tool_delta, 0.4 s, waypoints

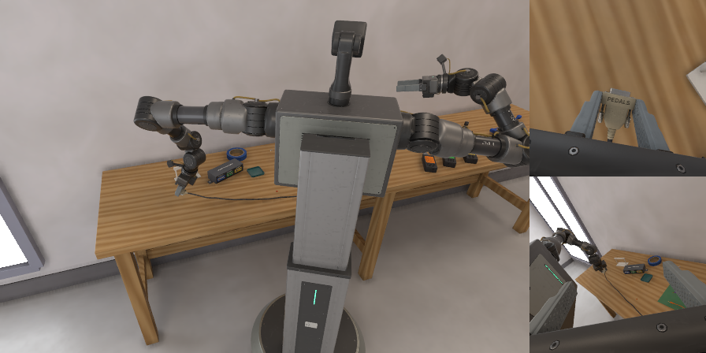R 502 447 1224, -92 19 33, 37 18 91, 110. L -384 944 1240, -44 89 10, 24 0 97, 40. Base. Camera 1007, 0 57 82, 100 0 0

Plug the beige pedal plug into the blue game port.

R500500500 L391601433479505537490 B500500500
